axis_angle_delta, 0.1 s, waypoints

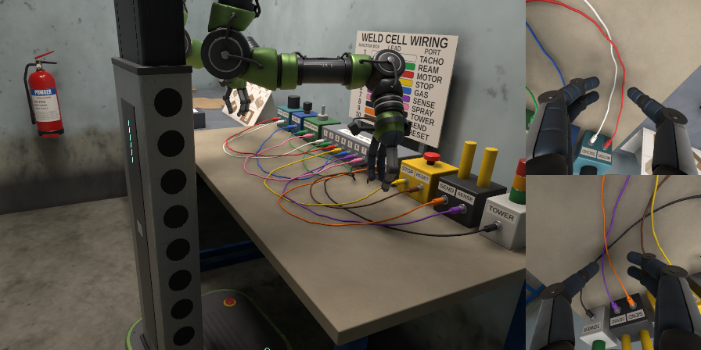R 264 -401 113, 0 0 -100, 48 88 0, 39, tips 0 -29 146, 12 27 147, -12 27 147. L 302 364 113, 0 0 -100, -29 96 0, 39, tips 0 29 145, 12 -28 146, -12 -28 147. Base. Camera -392 -954 436, 49 79 -37, 85 -52 2

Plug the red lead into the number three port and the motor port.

done
